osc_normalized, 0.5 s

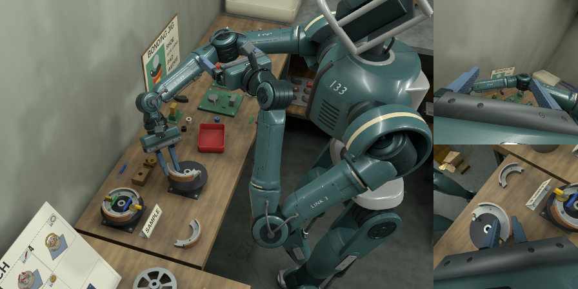R 532 -37 919, -24 52 -82, 91 42 -1, 25. L 376 -55 1298, 40 -91 -7, -92 -40 2, 110. Base. Camera 492 860 1888, -8 -71 -70, -99 10 0

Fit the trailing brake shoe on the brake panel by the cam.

[-0.035, -0.006, -0.136, -0.001, -0.001, 0.042, 0.73, 0.000, 0.000, 0.000, 0.000, 0.000, 0.000, -1.00, 0.000, 0.000, 0.000]
